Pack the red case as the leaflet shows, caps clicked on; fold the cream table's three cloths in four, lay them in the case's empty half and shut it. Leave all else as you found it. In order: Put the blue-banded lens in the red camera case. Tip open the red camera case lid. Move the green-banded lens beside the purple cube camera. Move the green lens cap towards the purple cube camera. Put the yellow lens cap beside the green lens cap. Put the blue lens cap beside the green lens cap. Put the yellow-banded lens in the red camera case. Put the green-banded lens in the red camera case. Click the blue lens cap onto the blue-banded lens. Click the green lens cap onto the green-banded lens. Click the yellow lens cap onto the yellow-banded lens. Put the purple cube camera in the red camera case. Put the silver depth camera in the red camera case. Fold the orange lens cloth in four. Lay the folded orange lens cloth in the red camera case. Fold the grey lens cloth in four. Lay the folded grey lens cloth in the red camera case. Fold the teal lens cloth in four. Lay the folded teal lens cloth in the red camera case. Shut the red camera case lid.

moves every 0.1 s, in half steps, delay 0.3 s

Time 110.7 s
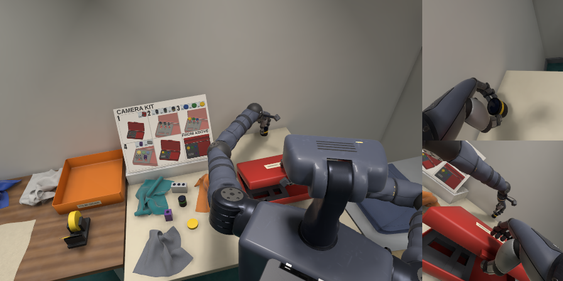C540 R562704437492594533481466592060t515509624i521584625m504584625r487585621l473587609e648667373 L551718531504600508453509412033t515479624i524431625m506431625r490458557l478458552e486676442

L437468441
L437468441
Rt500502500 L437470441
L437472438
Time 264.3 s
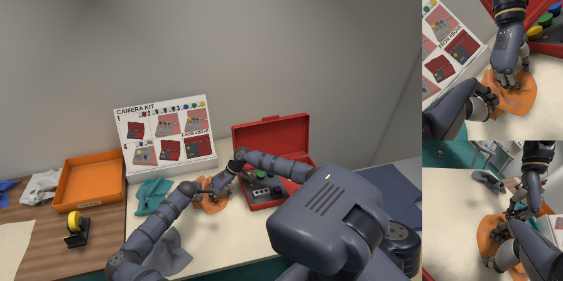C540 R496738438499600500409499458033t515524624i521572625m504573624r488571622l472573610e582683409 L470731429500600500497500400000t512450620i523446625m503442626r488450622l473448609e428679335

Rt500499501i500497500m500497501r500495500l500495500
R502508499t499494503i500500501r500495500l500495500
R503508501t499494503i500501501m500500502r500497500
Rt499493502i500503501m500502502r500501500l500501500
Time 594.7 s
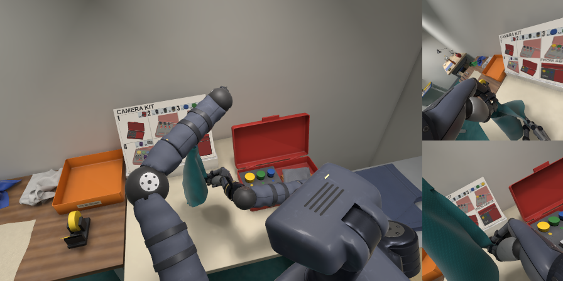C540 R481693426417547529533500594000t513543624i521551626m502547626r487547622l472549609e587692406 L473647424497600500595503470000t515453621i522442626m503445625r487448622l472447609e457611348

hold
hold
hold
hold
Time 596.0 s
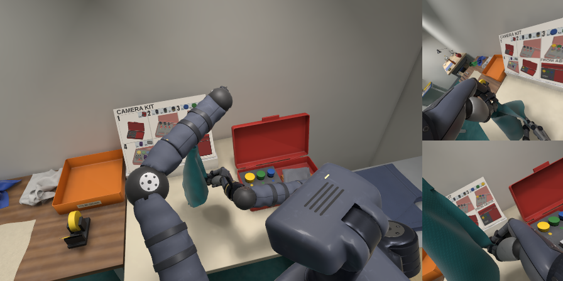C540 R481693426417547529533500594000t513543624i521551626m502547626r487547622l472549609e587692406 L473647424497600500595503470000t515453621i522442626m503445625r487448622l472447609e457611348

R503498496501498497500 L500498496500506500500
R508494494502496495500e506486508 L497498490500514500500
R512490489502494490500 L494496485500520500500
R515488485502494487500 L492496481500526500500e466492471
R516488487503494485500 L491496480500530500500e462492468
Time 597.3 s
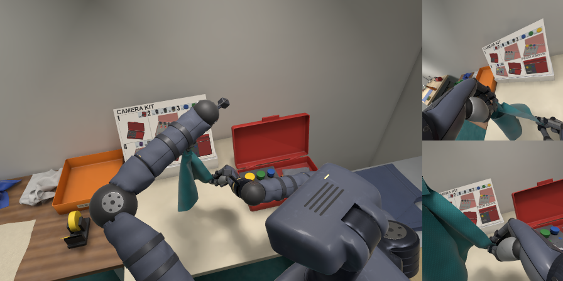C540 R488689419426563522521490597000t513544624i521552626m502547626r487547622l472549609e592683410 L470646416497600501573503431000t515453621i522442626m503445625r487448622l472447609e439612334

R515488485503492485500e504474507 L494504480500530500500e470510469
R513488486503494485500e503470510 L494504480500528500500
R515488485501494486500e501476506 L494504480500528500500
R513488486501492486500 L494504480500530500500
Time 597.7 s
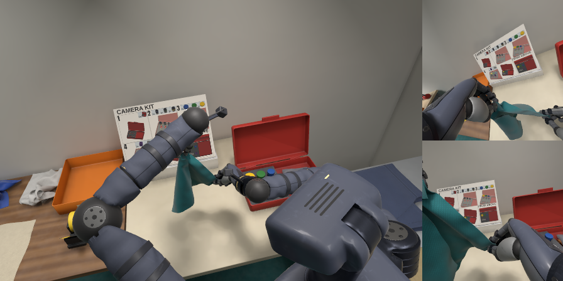C540 R491687417430569520515488598000t513544624i521552626m502547626r487547622l472549609e592681411 L469646412497600501558502418000t515453621i522442626m503445625r487448622l472447609e434615330

R514488488501492486500 L494506480499530498500
R513488486503492485500 L495508482499530498500
R512488484504492486500 L495508482500528500500
R510488485502494487500 L494508480500528500500
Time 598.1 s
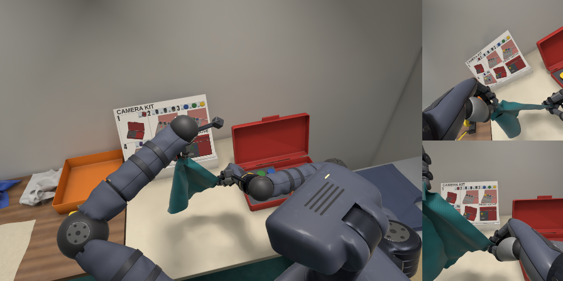C540 R495684414437576517509484598000t513544624i521552626m502547626r487547622l472549609e593675412 L467647408497600502538503408000t515453621i522442626m503444625r487448622l472447609e428617323

R513490486501494486500 L494508480497530499500
R512490484503492485500 L495510482498530501500
R510490485501492486500 L498510483500530500500
R511492487501494486500 L497512481499530498500
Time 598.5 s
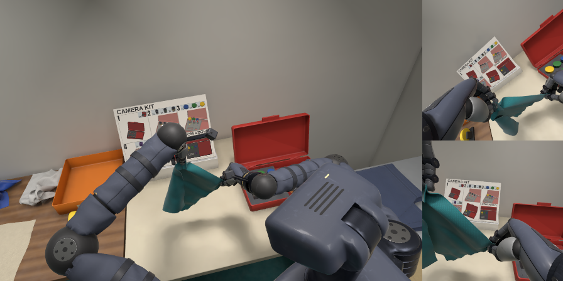C540 R498682410445582516501482598000t513544624i521552626m502547626r487547622l472549609e592671413 L466649404498600502515502401000t515453621i522442626m503444625r487448622l472447609e421624317

R511490487503494485500 L497512481499530498500
R510490485503492485500e497468504 L497514481500528500500e488516477
R509490484501492486500e501464506 L497514481500528500500
R512492484501492486500e499464503 L499514480500528500500
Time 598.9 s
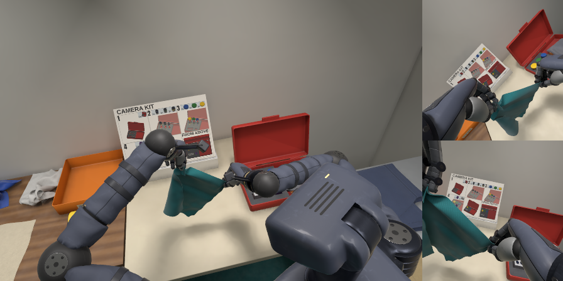C540 R501680407454587515494480598000t513544624i521552626m502547626r487547622l472549609e591667414 L465652400499600501492501400000t515453621i522442626m503444625r487448622l472447609e418629313

R510494485501492486500e496466500 L499514482500530500500
R509492486503494485500e494460501 L498516483500530500500
R508492485504494486500e494462501 L498518483497530499500e495512491
R508494485502492487500e496464500 L499518482497530499500e494520492
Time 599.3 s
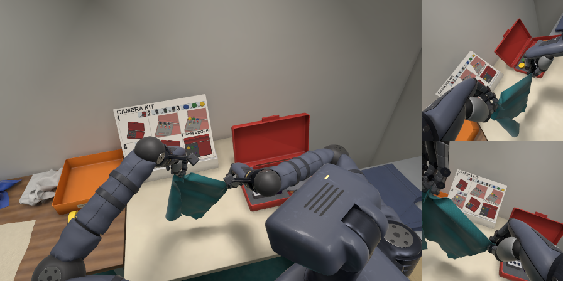C540 R503678404463592514486480597000t513544624i521552626m502547626r487547622l472549609e591659415 L465655396499600502471501404000t515453621i522442626m503444625r487448622l472447609e415633308

R509494484501492486500e497466499 L499516482500528500500
R509494484501492486500e494464497 L499518482500528500500
R507494483501494486500e492466498 L499520482500530500500
R505494484503494485500e489466497 L500520484499530498500
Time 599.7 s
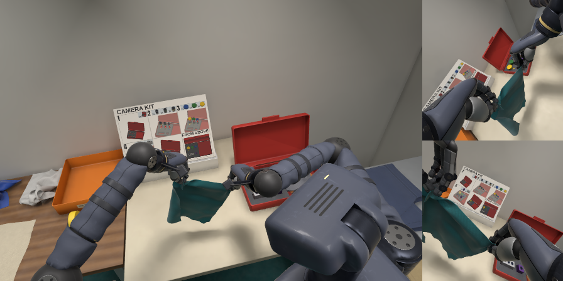C540 R505677401470594514480479596000t513544624i521552626m502547626r487547622l472549609e590653415 L465658392499600501452501412000t515453621i522442626m503444625r487448622l472447609e414636307

R505496484503492485500e490462494 L500520484497528499500
R506496486501492486500e494464494 L502520483498528501500
R508494485501492486500e492468493 L504522482500530500500
R507494483501492486500e489470492 L504522482500530500500
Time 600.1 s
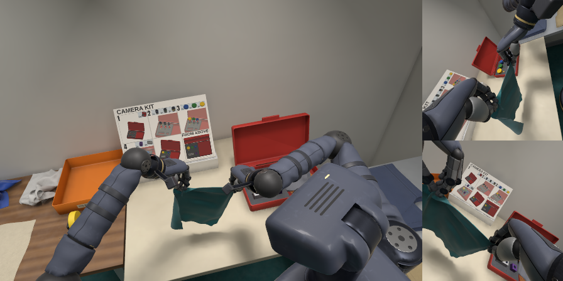C540 R507676397481597515472480594000t513544624i521552626m502547625r487547622l472549609e588643414 L465663388500600501432501427000t515452621i522442626m503444625r487448622l472447609e412641305

R504494482501492486500e488466491 L502522483500530500500
R502496483501494486500e488464491 L502522483498530501500
R503498485504494486500e488466491 L503520485497528499500
R503496485502494487500e487468489 L504520486499526498500
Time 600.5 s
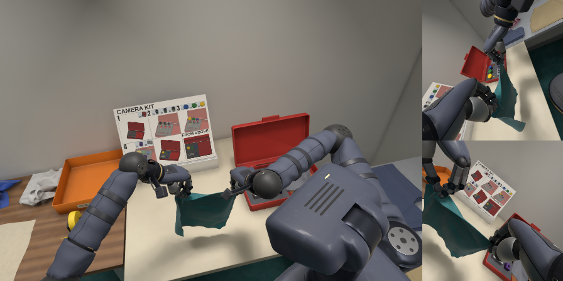C540 R509675394491598515464483592000t513544624i521552626m502547625r487547622l472549609e586636412 L465668385500600501418500443000t515452621i522442626m503444625r487448622l472447609e412644305

R504496486502494487500e490470490 L504518486500524500500
R502498490502496490500e493474490 L503514489500518500500
R501498493502496495500e498478492 L503510494500512500500
L503504496498506501500
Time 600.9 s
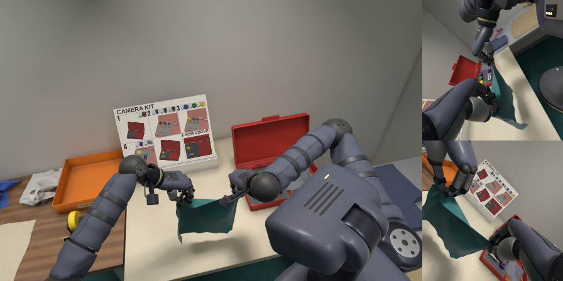C540 R510674390500599517459485590000t513544624i521552626m502547625r487547622l472549609e583629410 L466672381500600500408500461000t515452621i522442626m503444625r487448622l472447609e412647306

hold
hold
hold
hold
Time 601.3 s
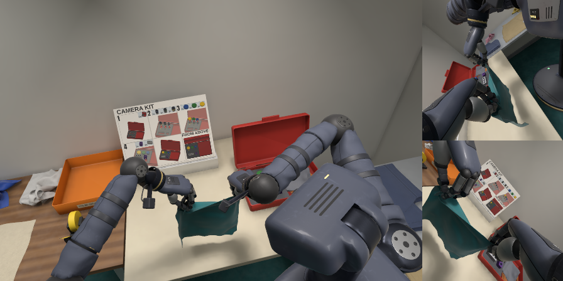C540 R510674389503598518456485589000t513544624i521552626m502547625r487547622l472549609e583627409 L466674380500600500405500469000t515452621i522442626m503444625r487448622l472447609e412647307

hold
R502500499 L500500500
hold
hold
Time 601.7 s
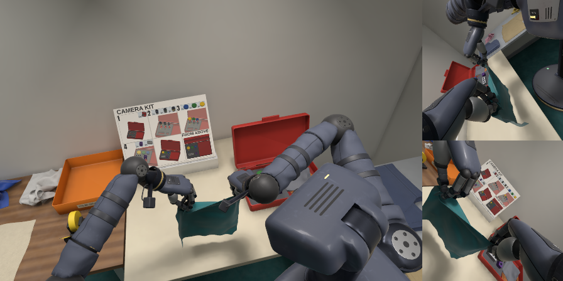C540 R510674389503598518456485589000t513544624i521552626m502547625r487547622l472549609e583627409 L466674380500600500405500469000t515452621i522442626m503444625r487448622l472447609e412647307

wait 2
R500502500 L500502500
R499508503e502494499 L499510503
R499518507e505490497 L500520504500502500500
R498526513501500502500e508490498 L498528505
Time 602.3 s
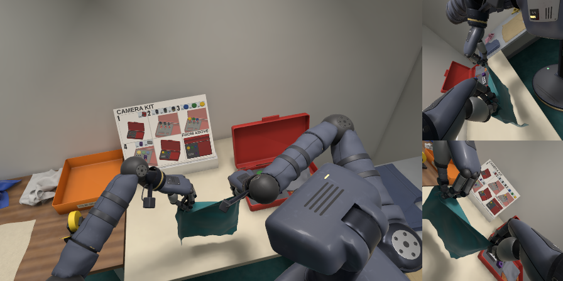C540 R510674389503598518456485589000t513544624i521552626m502547625r487547622l472549609e583627409 L466674380500600500405500468000t515452621i522442626m503444625r487448622l472447609e412647307

R497532515502500504500e505502502 L498534508
R498534517502500504500 L497536511
R498534517502500504500 L498538513500502500500
R497532520502500504500 L499538514
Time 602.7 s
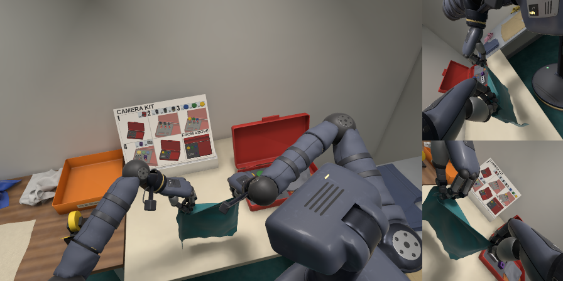C540 R509679392502598519456484588000t513544624i521552626m502547625r487547622l472549609e584626409 L466680381500600500405500469000t515452621i522442626m503444625r487448622l472447609e412649307

R496530522 L498536517
R495528525501500502500 L494532519503502501500
R495528525 L493530522
R495528525502500504500 L495530525
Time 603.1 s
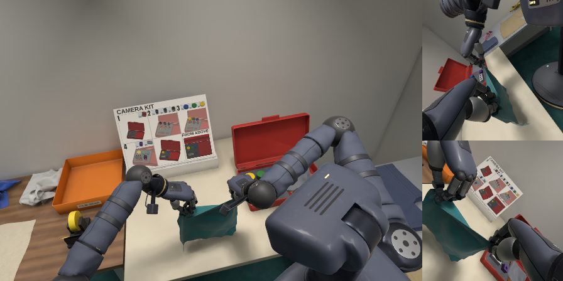C540 R508687396500598519456482588000t513544624i521552626m502547625r487547622l472549609e585630410 L466688384500600500405500470000t515452621i522442626m503444625r487448622l472447609e412653309

R496526527 L495530525
R496526527 L494528526
R495526525501498502500 L494526526
R495526525 L494528526
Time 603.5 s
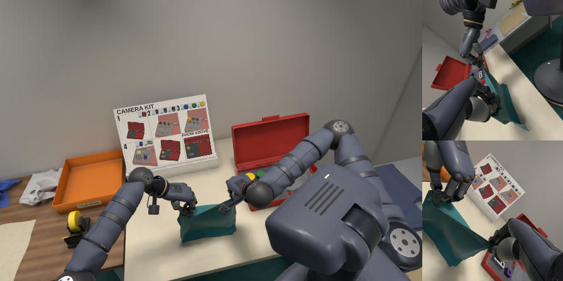C540 R507693402498598520457481588000t513544624i521552626m502547625r487547622l472549609e587635412 L464695390500600500404500471000t515452621i522442626m503444625r487448622l472447609e413655313

R495528525502500504500 L495528525
R494528526 L494528526
R495526525 L494528526
R495526525501500502500 L494528526e509504520
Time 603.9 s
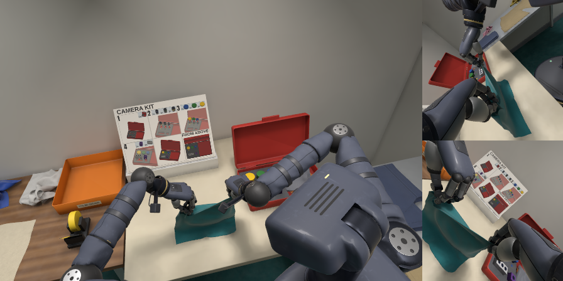C540 R506698406497598521456480588000t513544624i521552626m502547625r487547622l472549609e588638413 L463700395500600500404500471000t515452621i522442626m503444625r487448622l472447609e414657316

R495526525 L495530525500502500500
R496526527501500502500 L495528525
R496526527502500504500 L495528525
R495528525 L494528526
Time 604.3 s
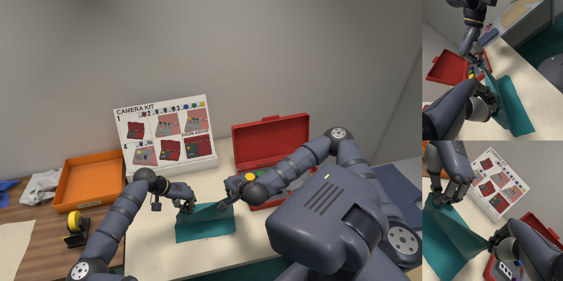C540 R505704413496598522457479588000t513544624i521552626m502547625r487547622l472549609e589644414 L462707401500600500404500471000t515452621i522442626m503444625r487448622l472447609e417660322

R495526525 L494528526
R495526525501498502500 L494528526
R495526525 L494528526
R495526525502500504500 L494528526
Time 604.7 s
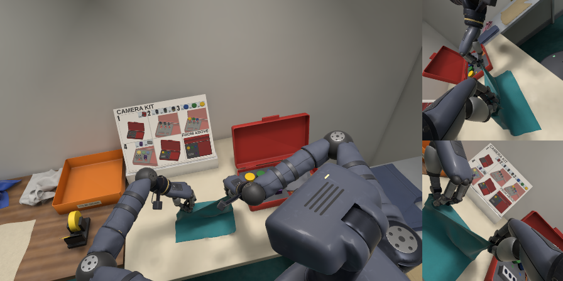C540 R504710418494597522457478587000t513544624i521552626m502547625r487547622l472549609e590648414 L461713407500600500404500472000t515452621i522442626m503444625r487448622l472447609e420663327

R495526525 L495528525
R497520520 L497522520
R499514514 L498512513
L498506505
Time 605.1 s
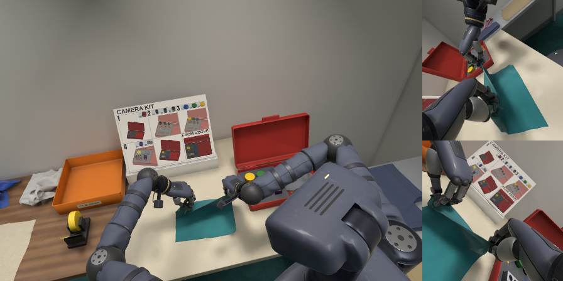C540 R502716424493597523457476587000t513544624i521552626m502547625r487547622l472549609e591652415 L459719413500600500404500472000t515452621i522442626m503444625r487448622l472447609e423666332

hold
hold
hold
hold
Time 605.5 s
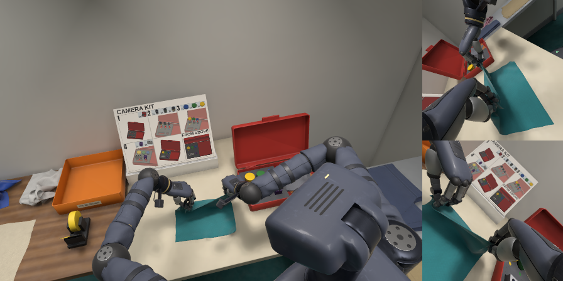C540 R502718426493597523457476587000t513544624i521552626m502547625r487547622l472549609e591653415 L459721414500600500404500472000t515452621i522442626m503444625r487448622l472447609e424667333

hold
hold
R500498500
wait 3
R501504493501500502500 L499502494500502500500
R501508486503500501500 L499508489
R504514478503500501500e491506500 L500512484500502500500
R502516474504502503500e488506499 L499514482500502500500
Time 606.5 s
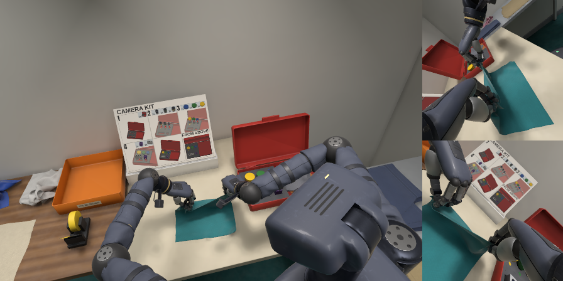C540 R502718425492597524457475587000t513544624i521552626m502547625r487547622l472549609e591653415 L459721414500600500404500472000t515452621i522442626m503444625r487448622l472447609e424667333

R503518471 L499514482500504500500
R503518471503500501500 L499516482
R502516474503500501500 L499514482500504500500
R502516474504502503500 L501516481
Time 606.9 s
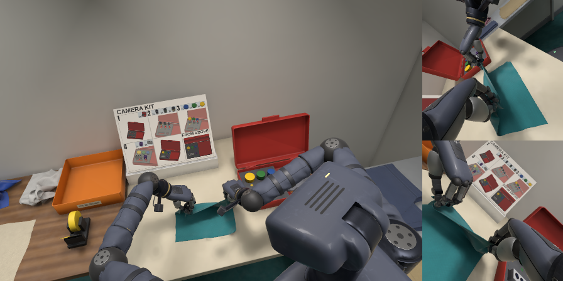C540 R502721420491596526458473587000t513544624i521552626m502547625r487547622l472549609e589655415 L459724410500600500403500474000t515452621i522442626m503444625r487448622l472447609e423669330

R503518471504502503500 L501514481500504500500
R504518473505502502500 L499514480500504500500e493498490
R502518474505500502500 L499514482500504500500
R502518474505500504500e482514496 L501514481500504500500
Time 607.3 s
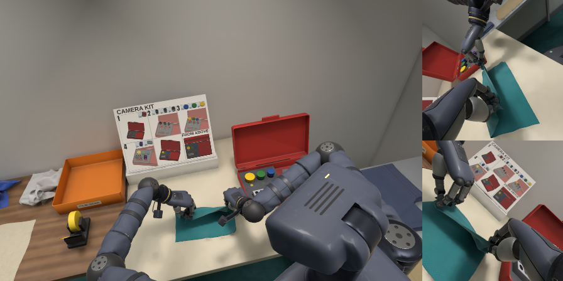C540 R503725415490595528459470586000t513544624i521552626m502547625r487547622l472549609e586659414 L459727406500600500403500476000t515452621i522442626m503444625r487448622l472447609e421670327

R502518474505500504500 L501514481500504500500
R502520474505502504500 L501514481500504500500
R502520474 L501514481
R504518473504502503500 L501516481498502501500
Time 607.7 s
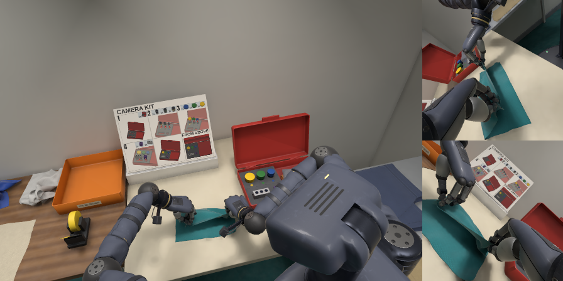C540 R503729409488594532461466585000t513544624i521552626m502547625r487547622l472549609e582663413 L459730402500600500402500479000t515452621i522442626m503444625r487448622l472447609e420670325

R504518473505500504500 L501516481498504501500
R504518473503500505500 L501514481
R504514482502502504500 L501510486
R502510487 L502506490
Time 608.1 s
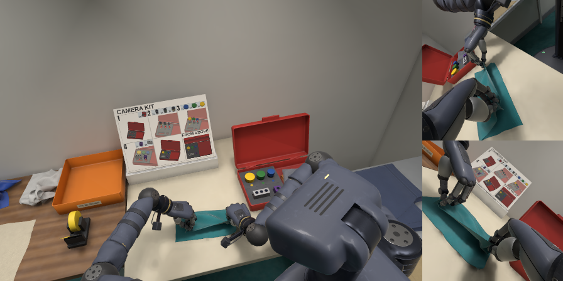C540 R503733404486593535462462585000t513544624i521552626m502547625r487547622l472549609e579668412 L459734398500600500402500481000t515452621i522442626m503444625r487448622l472447609e419672322

L500504496
hold
hold
hold
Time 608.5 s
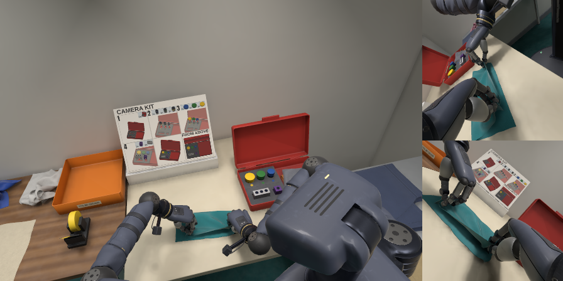C540 R504735400484592536464461585000t513544624i521552626m502547625r487547622l472549609e577672411 L460736396500600500402500482000t515452621i522442626m503444625r487448622l472447609e418673320

L500500496
R502502499t506532483i497478490 L501502493t504476487
Rt505520490i499488495m502498497r500506501l498506501 Lt503488493i498511495m501502498r500495501l499495501
Rt502495499i499507500m501514500r499516501l498517502 Lt501510501i499496499m501491500r500489500l499488501
Rt501478500i499517499m500523500r499524500l500524501 L500500500t500527503i499485500m501487500r500478500l500480500
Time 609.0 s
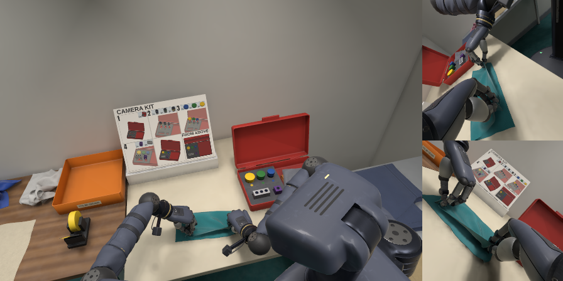C540 R504735401484592536464461585000t513544624i522552626m502547625r487547622l472549609e577672411 L460736395500600500402500482000t515452621i522442626m503444625r487448622l472447609e418673320

Rt501473501i499521500m501525501r500518500 Lt501530504i500484500m500484501
Ri499518499m501516500r501508499l502509499 Lt500522502m500488501l501490499
Rt500491500r501506499l501506499 Lt500508500l501494500
Rt500499500i500503499m501501499l501504499 Lt500501500i500499500m500498500
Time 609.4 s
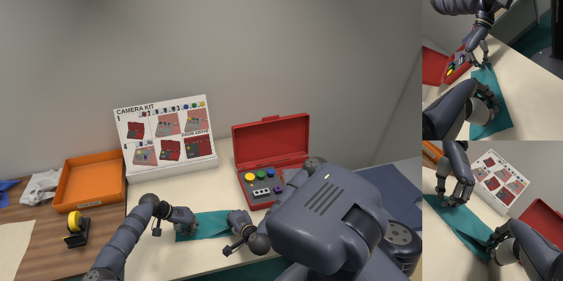C540 R504735401485592536464461585024t515527624i521566626m503568626r486569622l471571611e578672411 L459736395500600500402500482027t515473624i521430625m504432625r487429622l472429610e418673320

hold
hold
hold
hold
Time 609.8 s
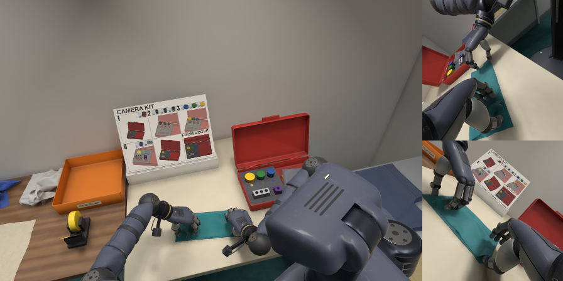C540 R504735401484592536464461585040t515519624i521575625m504575625r487575621l473577609e578672411 L459736395500600500402500482041t515481624i521425625m504425625r487426622l473423610e418673320

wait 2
R500492500 L500494500
R499484498e496486502 L500486500
R501478497e497480504 L500478500
R503476496 L501474497
R503474496 L499474498
R501474497 L500474500
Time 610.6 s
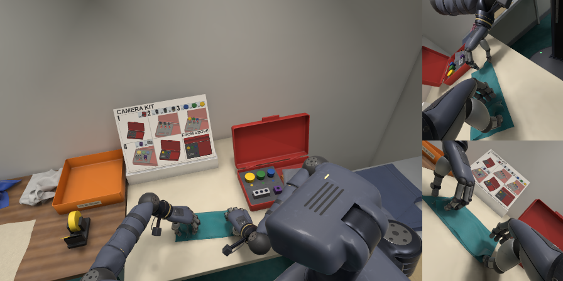C540 R504734400484592536464461585040t515519624i521575625m504575625r487575621l473577609e577671411 L460735395500600500402500482041t515481624i521425625m504425625r487426622l473423610e417672320

R499480498 L500480500
R499486498 L500486500
hold
hold
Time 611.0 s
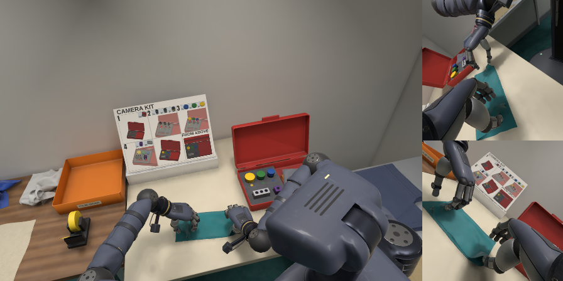C540 R504728400484592536464461585040t515519624i521575625m504575625r487575621l473577609e578667412 L460728395500600500402500482041t515481624i521425625m504425625r487426622l473423610e417670319

hold
R498496501499492498500t500499500m500501500r500501500l500501500 L496492497
R495494503498484496500t500497500i500503500m500503500r500503500l500503500 L491482496
R491490505495476496500e527470508 L486474494502498499500
